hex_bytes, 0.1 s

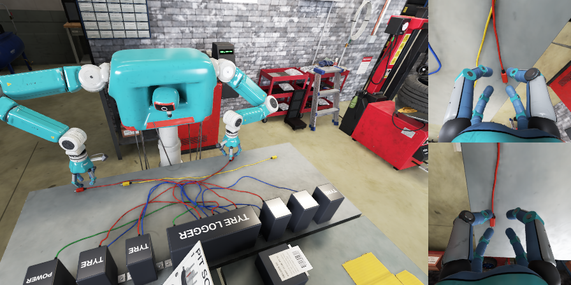R -506 703 627, -7 100 -3, -34 -5 -94, 37, tips 0 -25 123, 25 0 123, 0 25 123, -25 0 123. L 123 703 845, 5 100 4, -100 5 4, 36, tips 0 25 123, 25 0 123, 0 -25 123, -25 0 123. Base. Camera 1591, 3 60 80, 100 -6 0

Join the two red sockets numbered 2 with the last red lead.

7CF8058447FA7F2859B638008008008008008008008008008008008007E58198397F2800794B61800800800800800800800800800800800800800800800
